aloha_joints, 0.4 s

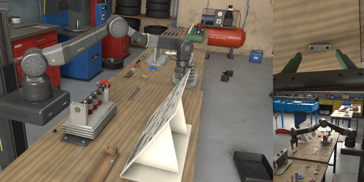R joints -32 73 23 0 83 42, 730 350 882, 0 0 -100, 17 99 0, 88. Torso joints 445. Base. Camera 840 -980 1400, -24 89 -40, 96 28 5
[-0.567, 1.279, 0.403, 0.002, 1.454, 0.737, 0.80, 0.445, 0.000, 0.000, 0.000]

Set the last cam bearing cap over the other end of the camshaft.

[-0.572, 1.293, 0.418, 0.002, 1.427, 0.786, 0.80, 0.445, 0.000, 0.000, 0.000]
